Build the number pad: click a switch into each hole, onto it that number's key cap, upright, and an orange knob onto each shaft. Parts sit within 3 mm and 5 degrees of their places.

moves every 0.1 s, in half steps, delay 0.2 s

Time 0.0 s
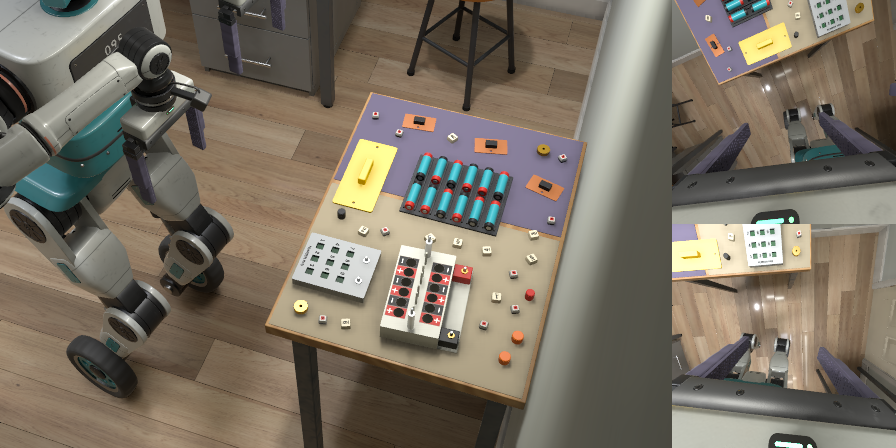C554 R423789492500600500447500415128e369733441 L456780558500600500448500415128e466725632

hold
R500494500 L500494500
R500482500e500482500 L500482500e500482500
R500468500e500466500 L500468500e500466500
R500468500e500464500 L500468500e500464500
R500480500e500478500 L500480500e500478500
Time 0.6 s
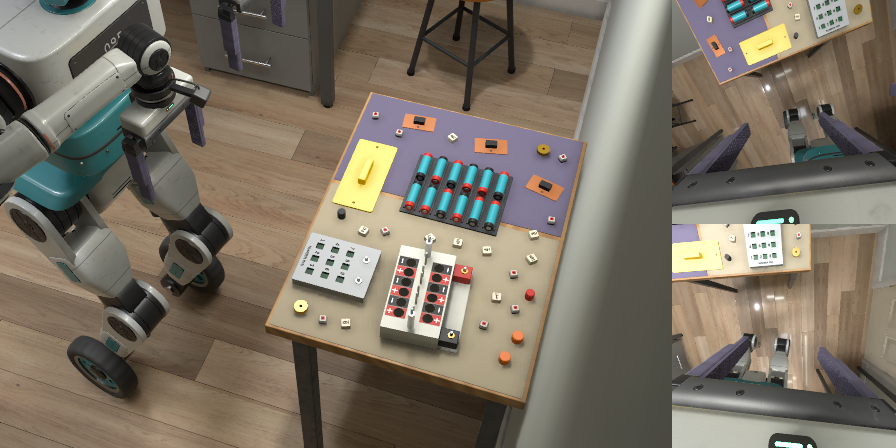C554 R423785492500600500447500415128e369729441 L456775558500600500448500415128e466721632

hold
hold
hold
hold
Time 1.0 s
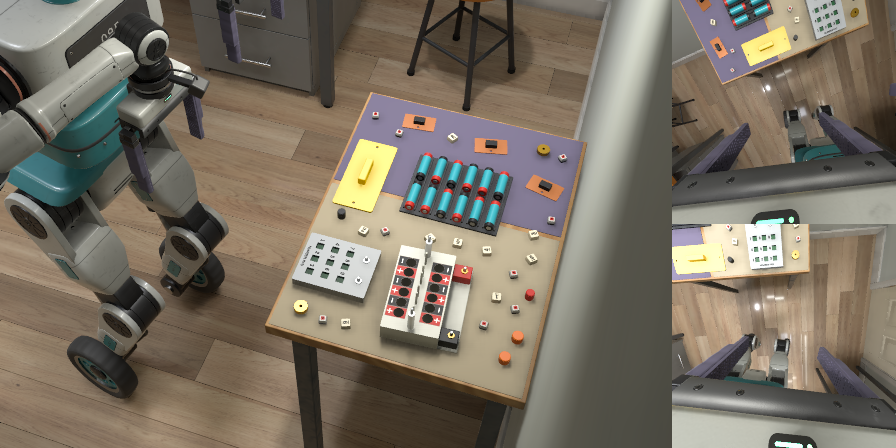C554 R423782492500600500447500415128e369726441 L456773558500600500448500415128e466719632

hold
B506500494
B518500483
B532499471
R504504495 B544498461
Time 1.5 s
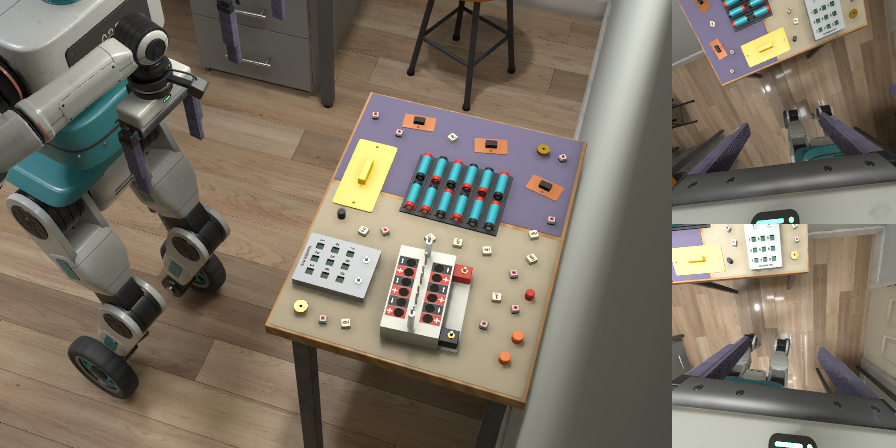C554 R423782489500600500446500416128e369726439 L458773555500600499446500416128e470718628

R500502496 B553498452
B559498447
L499500498 B561497445
B559497446
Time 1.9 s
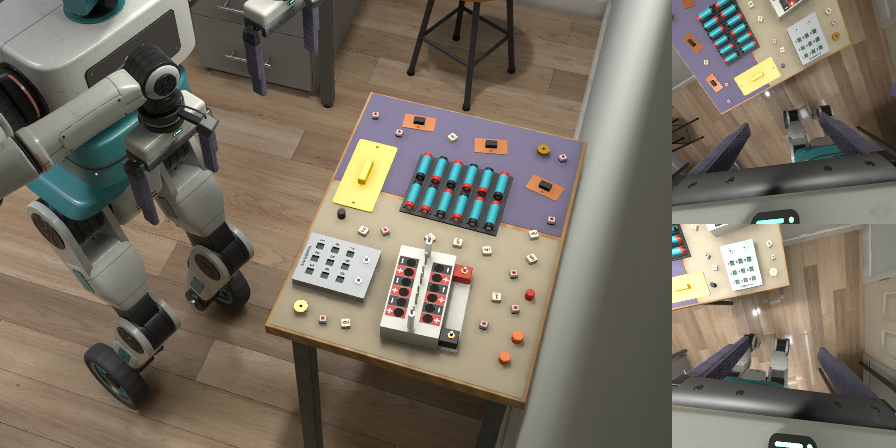C554 R431782468500600500434500425128e369726426 L474773528500600500435500424128e496718599

B554497450
B546498457
B535498467
B523499479
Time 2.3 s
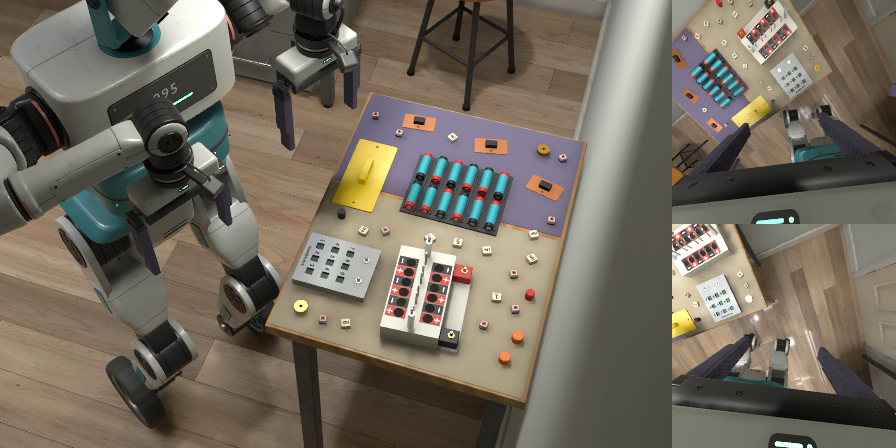C554 R435782444500600500424500436128e367726413 L487773497500600500424500435128e520718563

R499498503 B510500492
R500498504 B501500507
L500500504 B498500525
L502500503 B499500542
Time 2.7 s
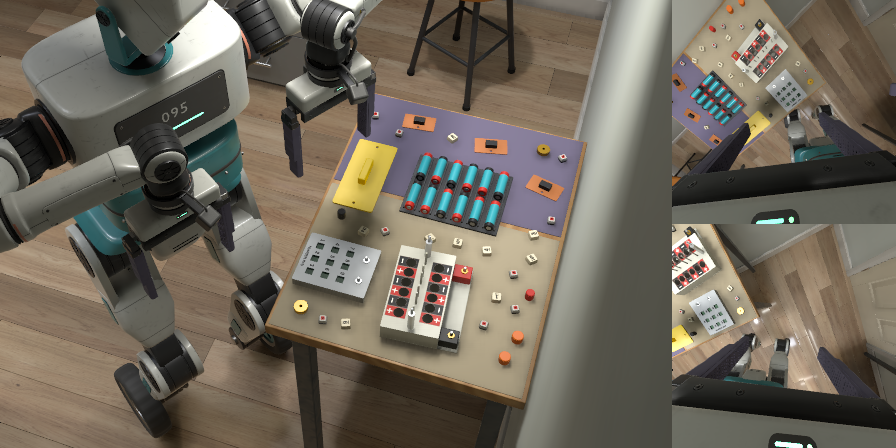C554 R436782438500600500422500438128e368726409 L490773489500600500422500438128e524718555

R504500500 B500500554
B501500560
B501500559
B501500552
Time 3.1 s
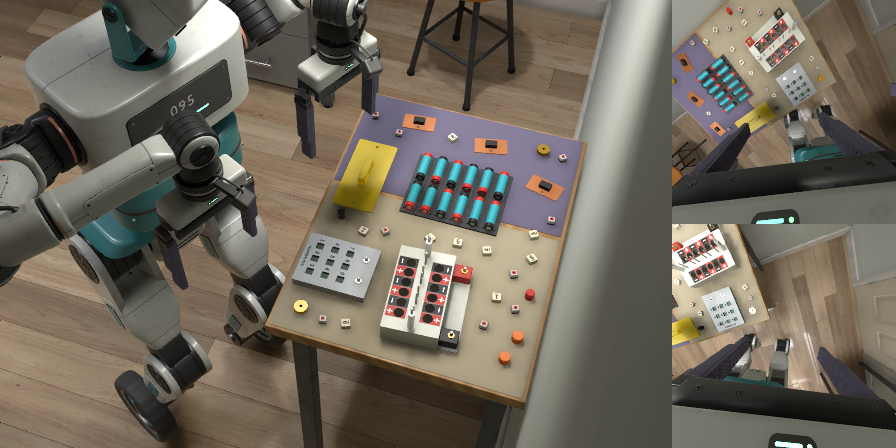C554 R449782444500600500432500427128e386726405 L494773504500600500432500426128e518719574

B500500540
B500500523
R497500499
L498500497
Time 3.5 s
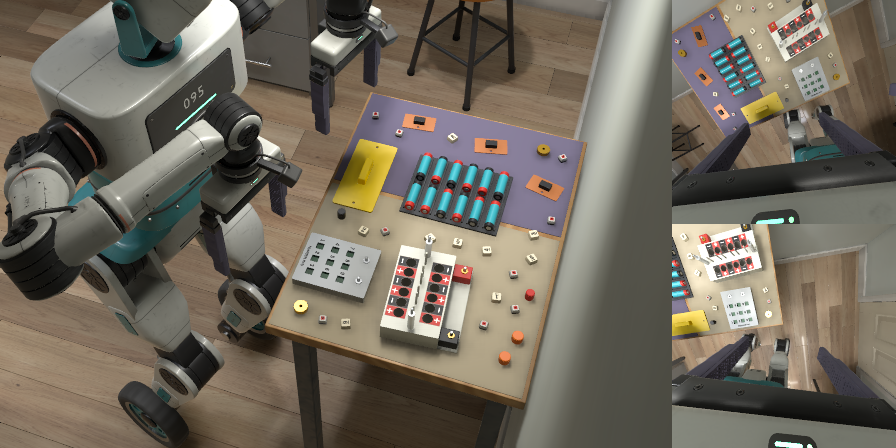C554 R459782451500600500442500419128e402726404 L497773515500600500442500419128e511719588

hold
R500500500 L500500500
R500500500
hold
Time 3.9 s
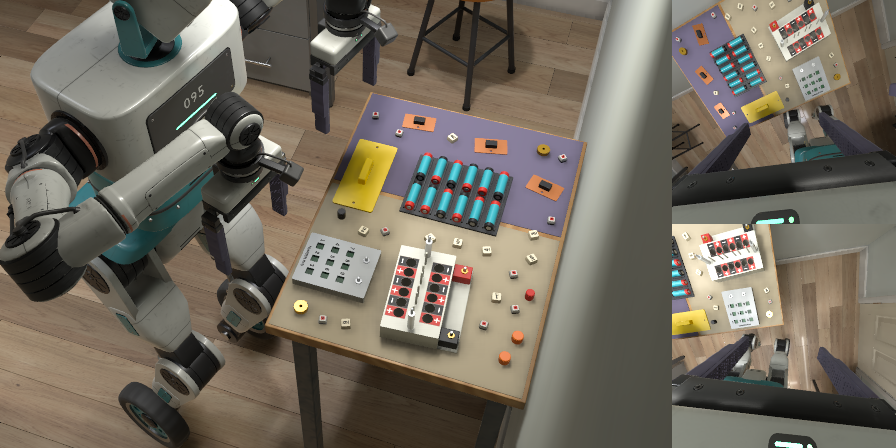C554 R459782451500600500442500419128e401726404 L496773515500600500442500419128e512719587

hold
R466494490 L514526489500508500460
R432488480 L528552476500514500460
R416482474 L530572472500518500460
R410478470 L528582473500520500500
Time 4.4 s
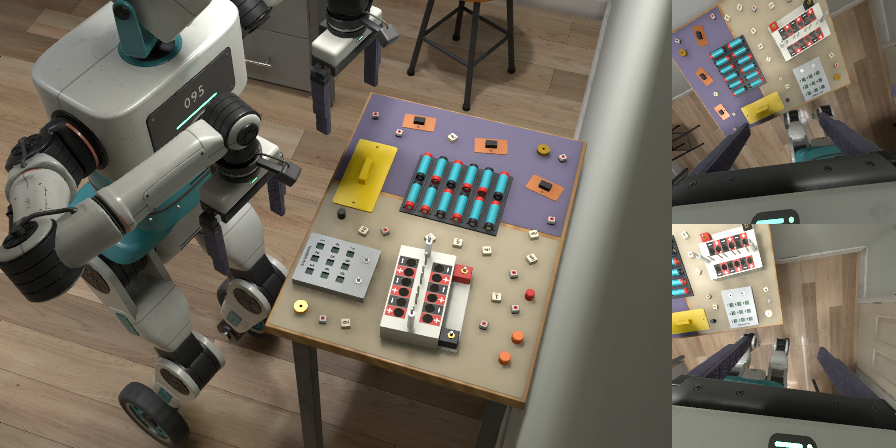C554 R454781449500600500442500419128e395727401 L499777513500600500439500421128e514721585

R406478473e408514488 L527588479499522498500e520530483
R406482473e409518492 L525588480499522498460
R418492477e422524495 L523586479499520498460
R438504482 L524588481499520498460
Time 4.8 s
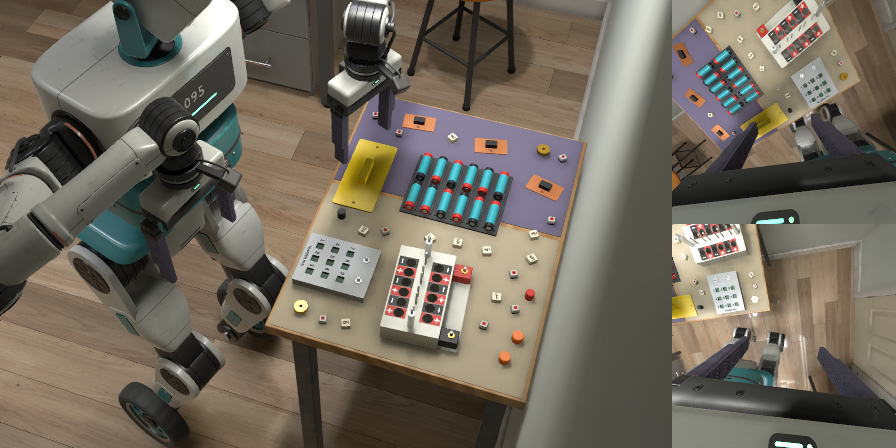C554 R434777443501600500442501419128e374731398 L505795508500600500427500432088e519728581

R462508488 L524590481500522500460
R480508494 L522588482500522500460
L522588482499520498461e514536477
L522586482497520499500e511534475
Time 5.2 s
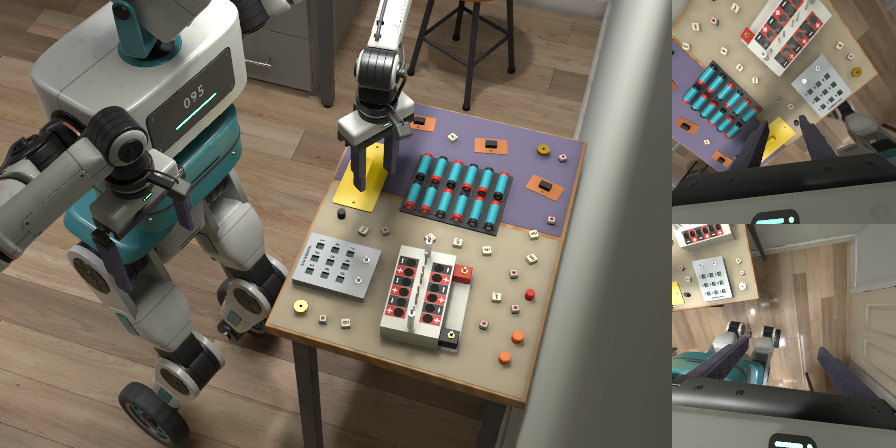C554 R422778439501600500442501419128e365736397 L510815503499600501417500445048e523737575

L520572483497518499500
L516556488499512498500
L511534491500508500500
L506518494500504500500
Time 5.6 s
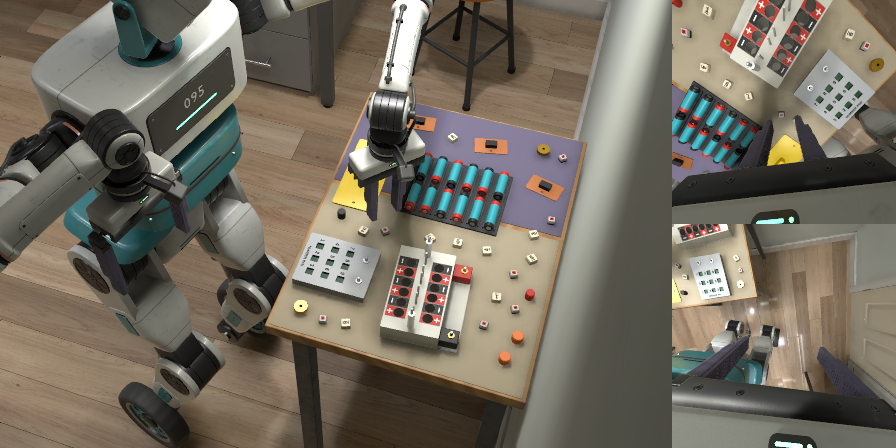C554 R422778439500600500442500419128e365736397 L514832500500600500410500457019e525744570

L502508496
hold
hold
hold
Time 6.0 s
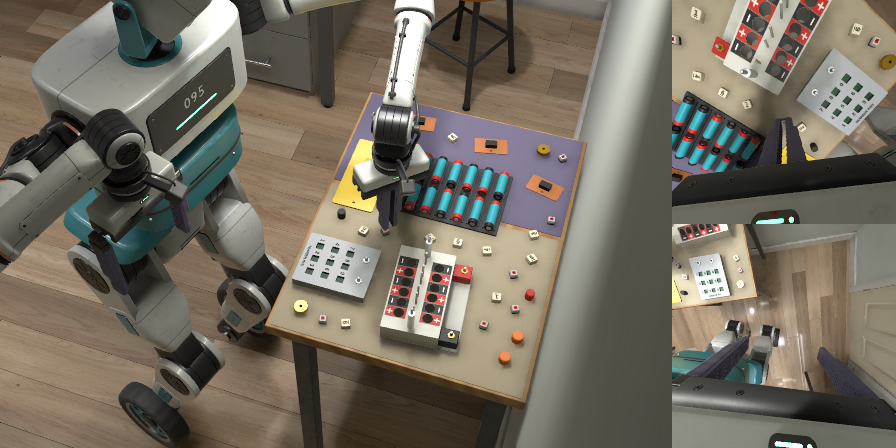C554 R422778439500600500442500419128e365736397 L515836499500600500409500460008e525746569

L497520514500502500500
L491542524500504500500
L493542519
L499530505
L500518500
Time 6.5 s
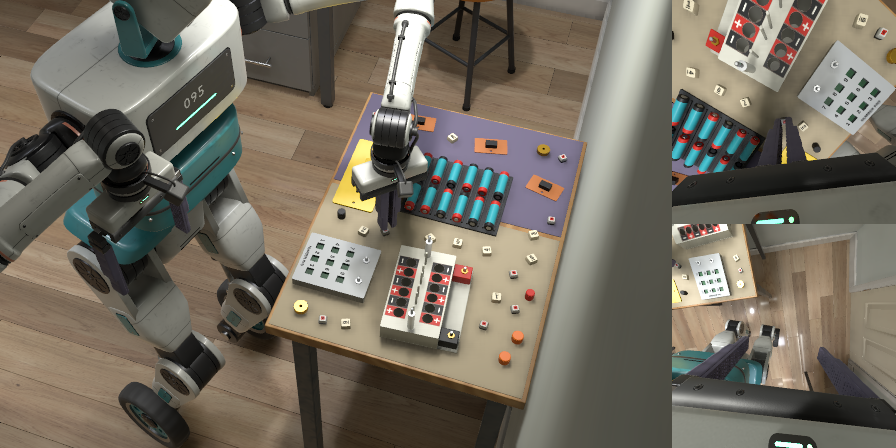C554 R422778439500600500442500419128e365736397 L514842502500600500408500461008e526749571

L500508500
L500502500
hold
L500502500
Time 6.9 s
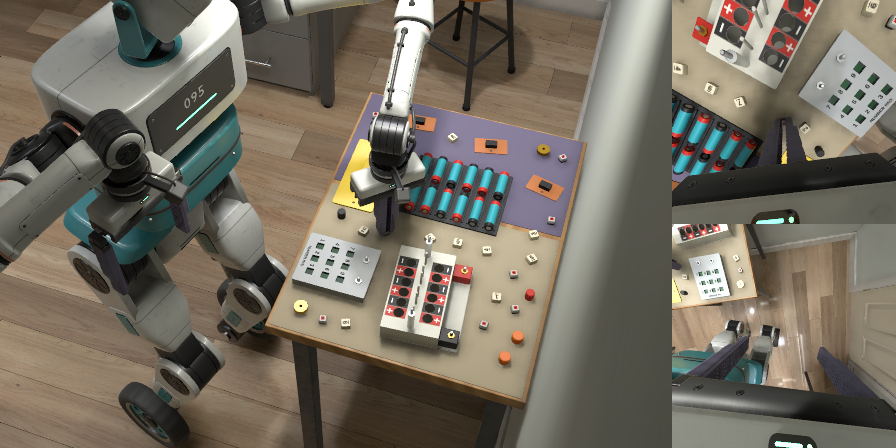C554 R422778439500600500442500419128e365736397 L514845502500600500408500461008e526750571

hold
L500502500500502500492
hold
L500502500500500500500
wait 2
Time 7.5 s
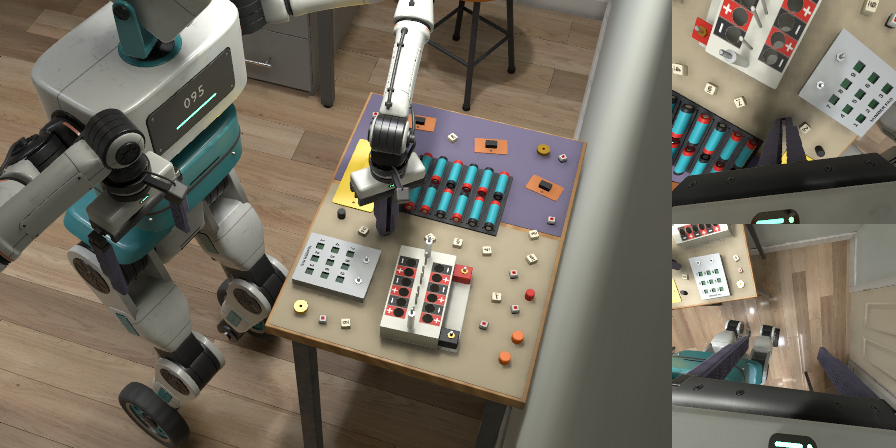C554 R422778439500600500442500419128e365736397 L514845502500600500408500462008e526750571

hold
hold
hold
L500480500
L497458499500502500500e496474509
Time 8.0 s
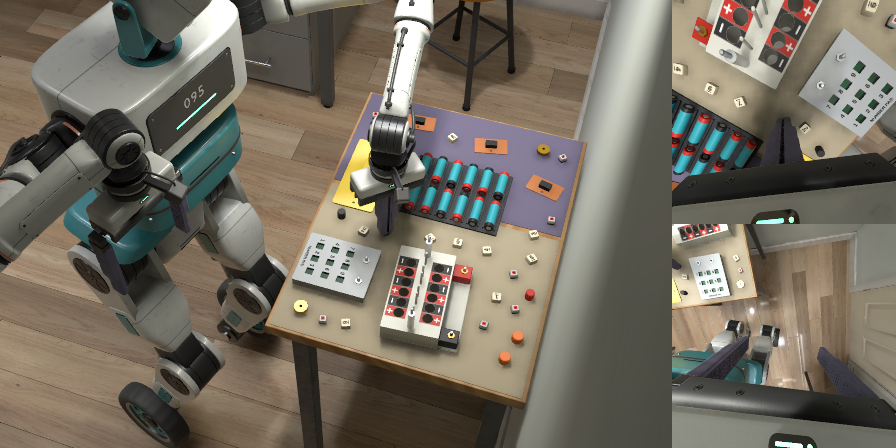C554 R422778439500600500442500419128e365736397 L514845502500600500408500462003e526750571

L480448494500518500500e496470500
L459450487500534500500e495472489
L440456478500544500500e495474468
L425462473500548500500
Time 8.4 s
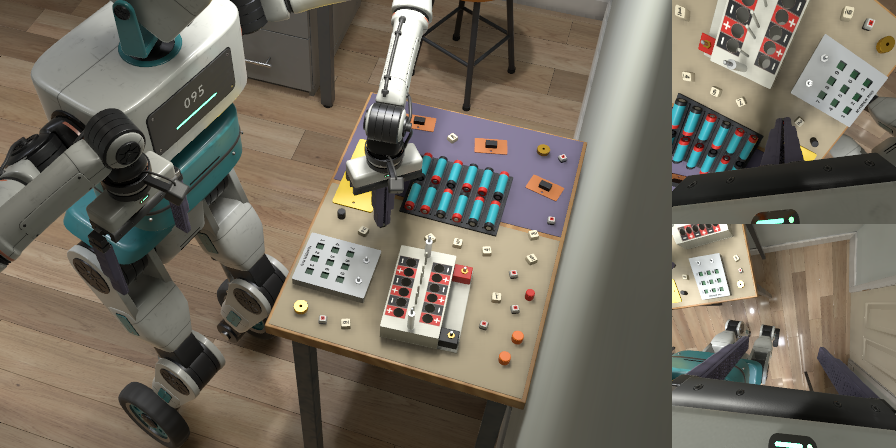C554 R422778439500600500442500419128e365736397 L510835500500600500403500474003e525745570

L420470471500550500500
L420478471501550502500
L429490475501542502500
L444500480500532500500
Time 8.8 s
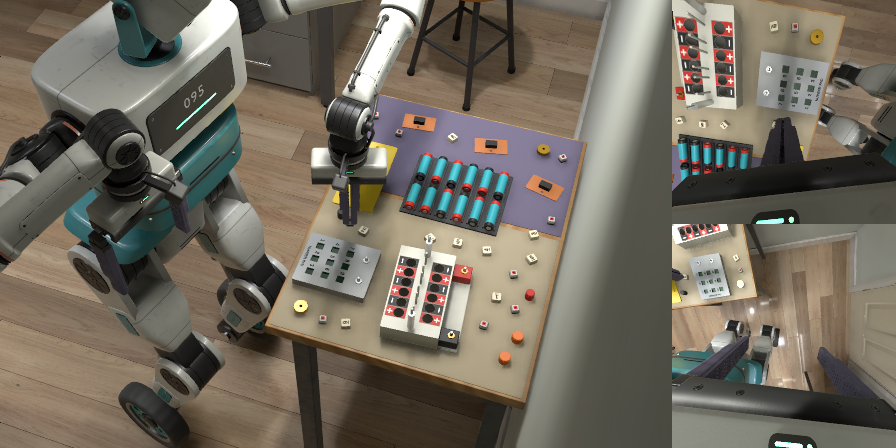C554 R422778439500600500442500419128e365736397 L493828494501600500401501512003e524741560

L464506487498522501500
L479508492499514503500
L488506496501508502500
L493504497500504500500
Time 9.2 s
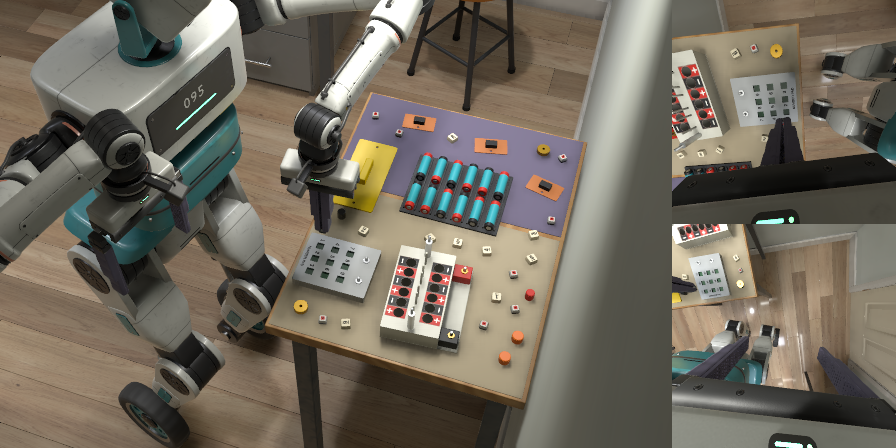C554 R422778439500600500442500419128e365736397 L484829491500600500405500530003e523741552

hold
L500502500
L500502500
hold
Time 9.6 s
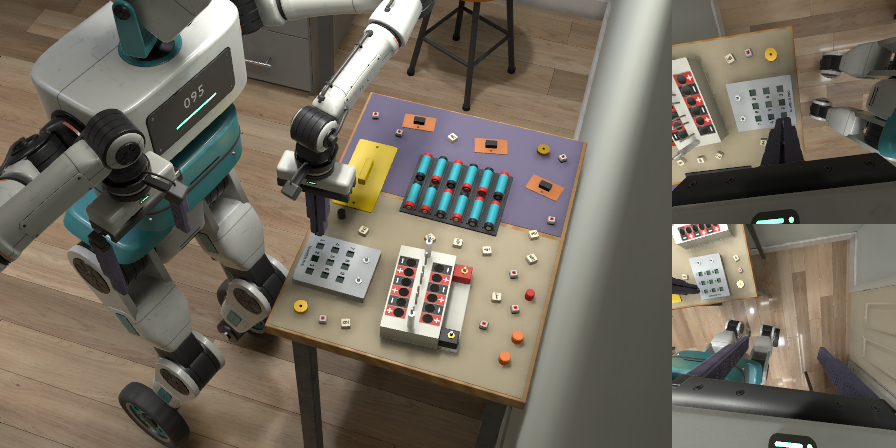C554 R422778439500600500442500419128e365736397 L483830491500600500405500532003e523741551

hold
L500520500500502500500e500502496
L501538502
L500538500
L500530500
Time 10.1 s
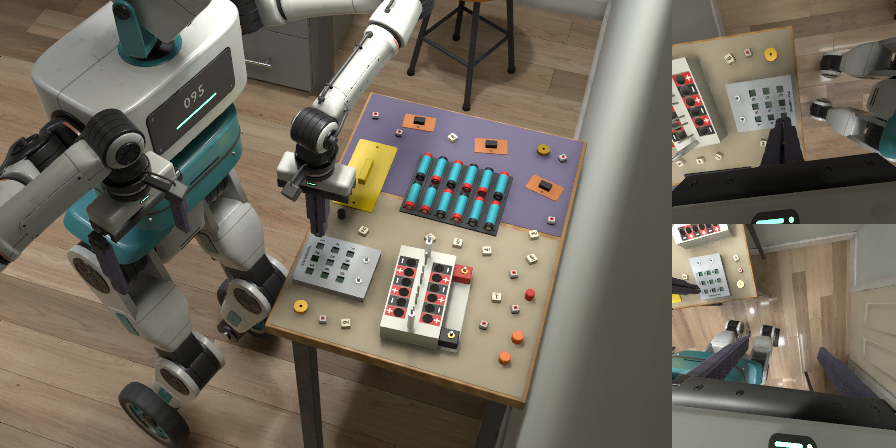C554 R422778439500600500442500419128e365736397 L483833491500600500405500533003e523743550

L500522500
L500516500
L502512499
L500510500
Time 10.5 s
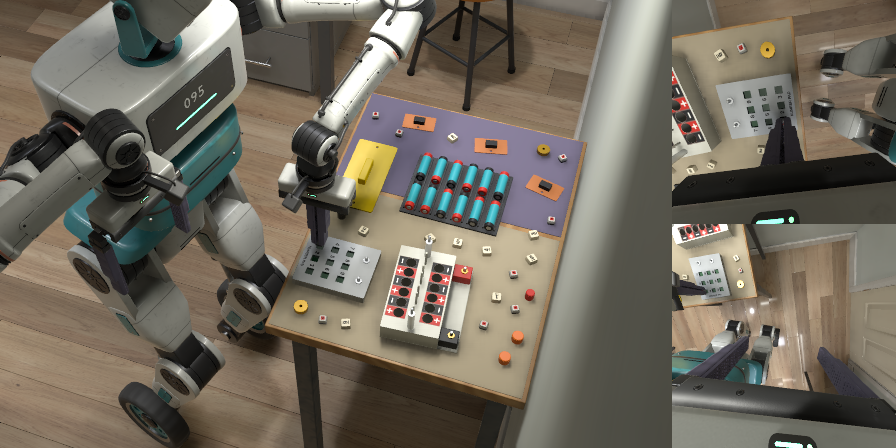C554 R422778439500600500442500419128e365736397 L483839491500600500406500533003e523746549

L500506500
hold
hold
L500506500
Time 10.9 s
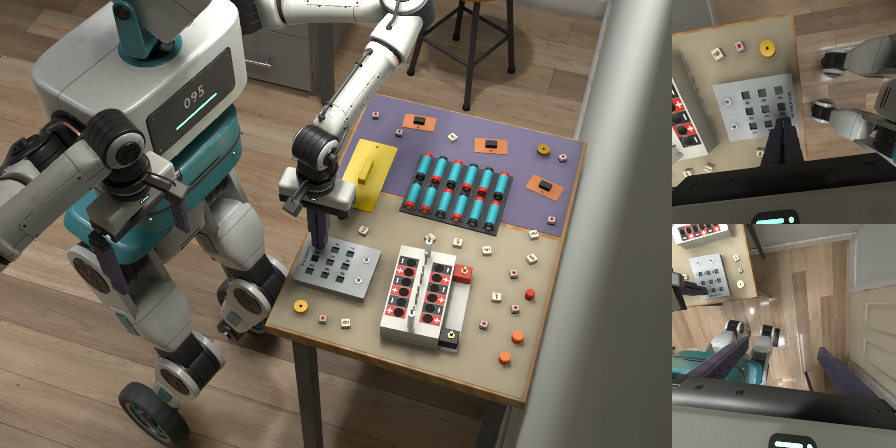C554 R422778439500600500442500419128e365736397 L483841491500600500405500533003e523747548

L500512500
L500522500
L500528500
L500530500
hold
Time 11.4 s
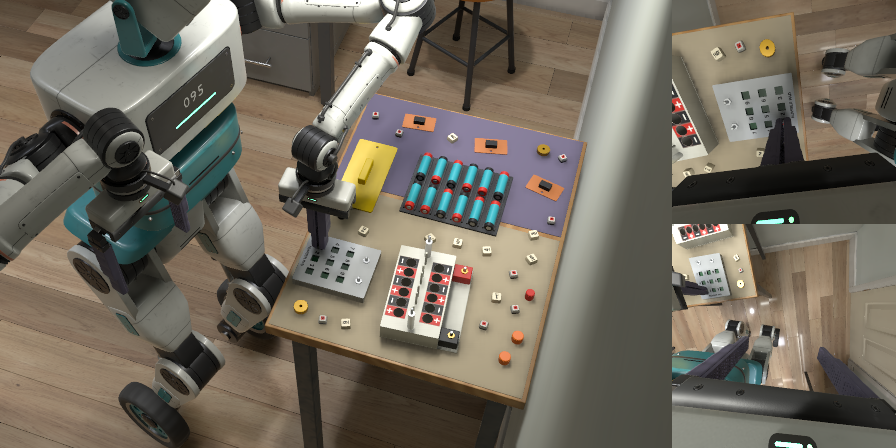C554 R421778440500600500442500419128e365736397 L483841491501600500405501533003e523747548

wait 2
L500518500
L501508502
L500502500
L500498500
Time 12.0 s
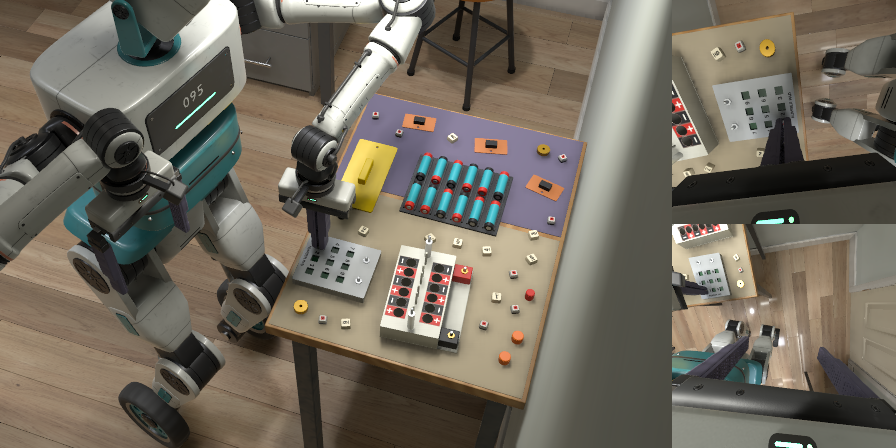C554 R422778439500600500442500419128e365736397 L483841491500600500405500533003e523747549

hold
hold
L500498500500500500510
L500498500500500500506
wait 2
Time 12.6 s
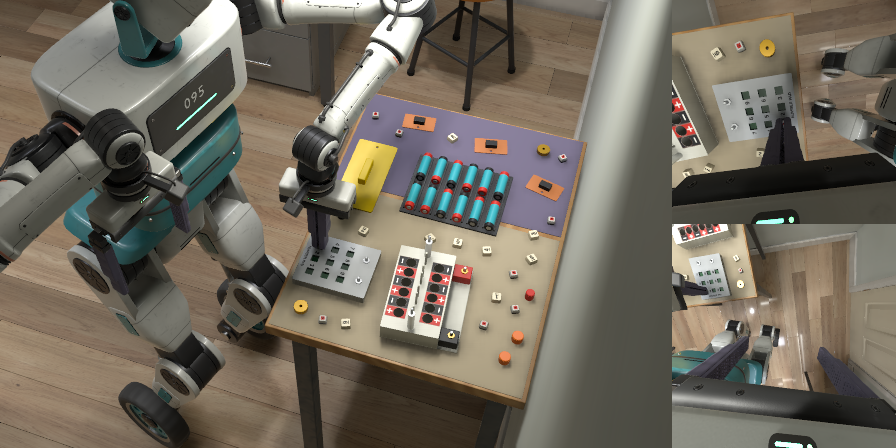C554 R422778439500600500442500419128e365736397 L483841491500600500405500533003e523747549

hold
hold
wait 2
L500478500
L501458497e496474505
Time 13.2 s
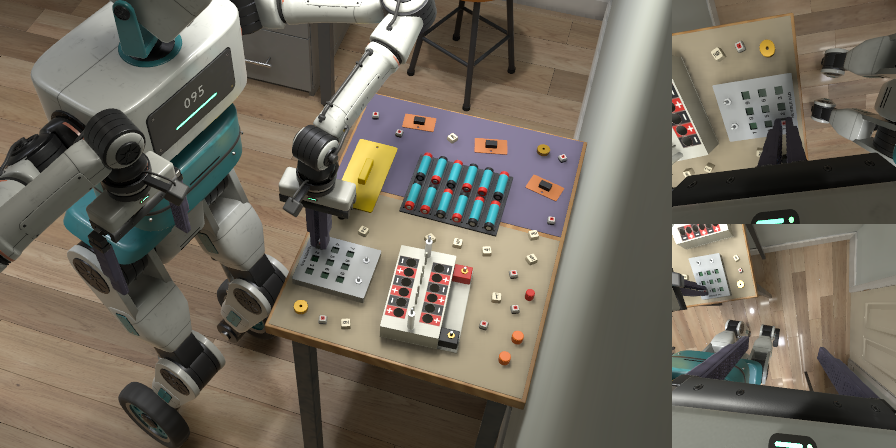C554 R422778439500600500442500419128e365736397 L483841491500600500405500533008e523747549

L500458477500496500500e490472487
L501468451500490500500
L500480430500488500500
L501490417500488500500
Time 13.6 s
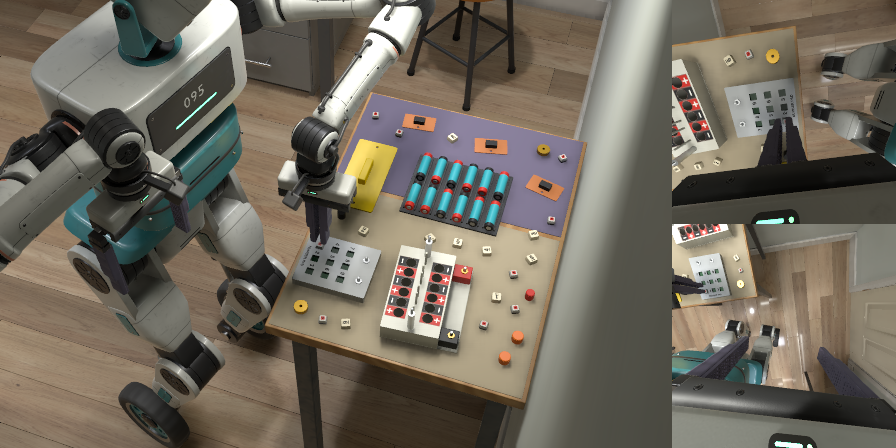C554 R422778439500600500442500419128e365736397 L483832485500600500404500529008e522742546

L502500415500488500500
L502506415500486500500
L501510413500486500500
L501514417499488498500e464516437
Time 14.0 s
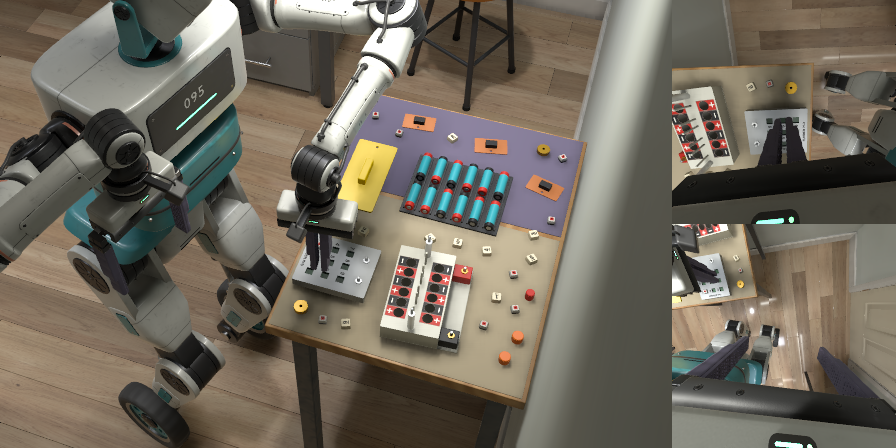C554 R422778439500600500442500419128e365736397 L484832467500600501402500520008e516745531

L502518431497490499500e468516447
L501518448497492499500e476516463
L502516468497494499500
L501510483
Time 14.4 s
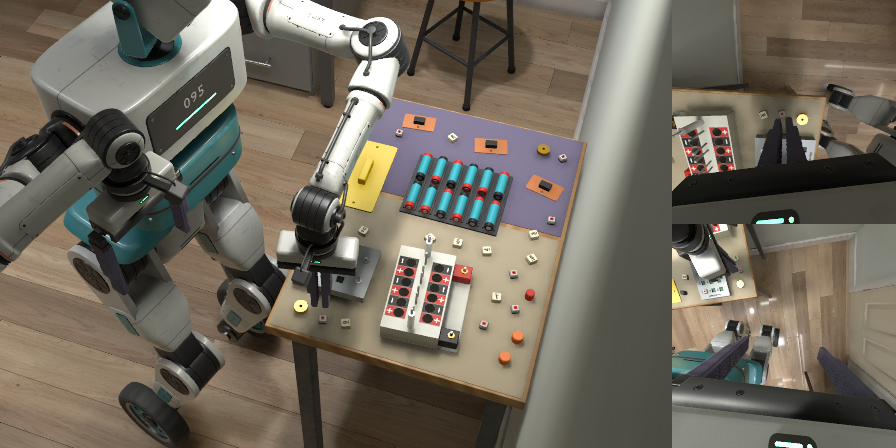C554 R422778439500600500442500419128e365736397 L484835451500600501401500512008e509749519

hold
hold
hold
L503524512
L503544524500498500500
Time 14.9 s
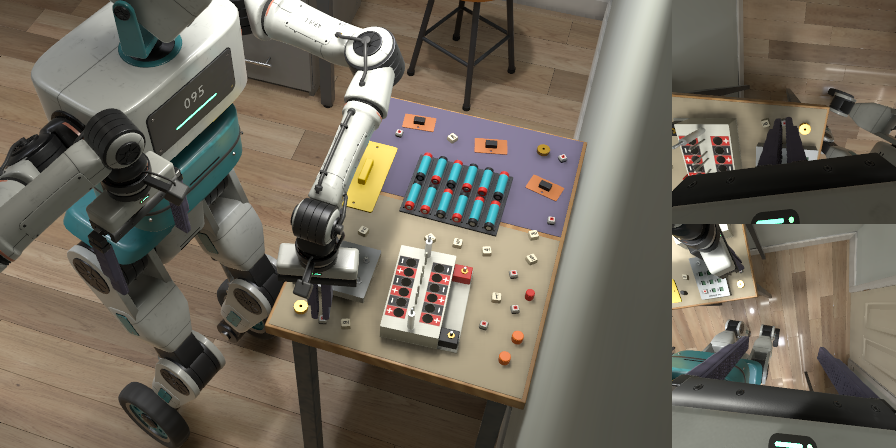C554 R422778439500600500442500419128e365736397 L484836449500600500401500510008e508750518

L501542518
L501530506
L500518500
L500508500
